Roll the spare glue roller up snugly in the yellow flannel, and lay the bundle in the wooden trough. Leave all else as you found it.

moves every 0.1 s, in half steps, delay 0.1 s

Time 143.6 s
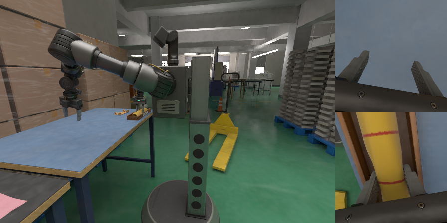C513 R438583588498599489402500518043e480491635 L361560466483597516596520478079e405473406

R500498500500500500512
hold
hold
hold
R500492500
R500464500
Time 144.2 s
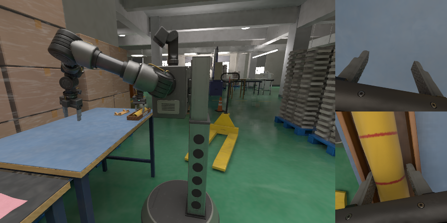C513 R438583588498599489402500518055e480491635 L361560466483597516596520478079e405473406

R501436498
R503422499
R503422499
R500424500e517454493
R500424500498500499540
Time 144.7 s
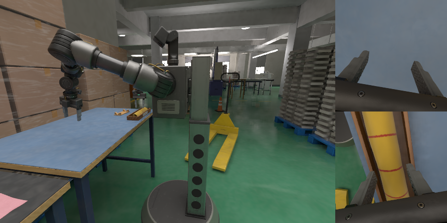C513 R438566588498599489402500518055e484481635 L361560466483597516596520478079e405473406

R500422500498500499540
R500430500500500500540e517458489
R500458500500500500536e508468489
hold
hold
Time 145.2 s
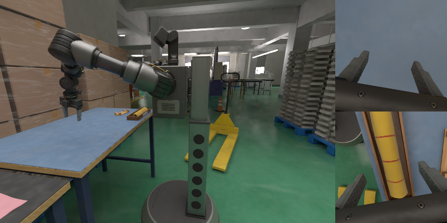C513 R438551588498599488402500518109e488473633 L361560466483597516596520478079e405472406

hold
hold
hold
hold
hold
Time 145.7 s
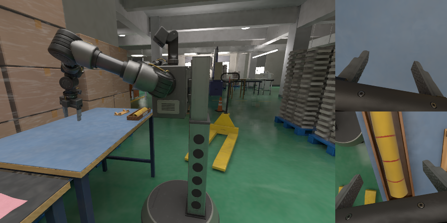C513 R438552588498599488402500518110e488473633 L361560466483597516596520478079e405472406

hold
hold
hold
hold
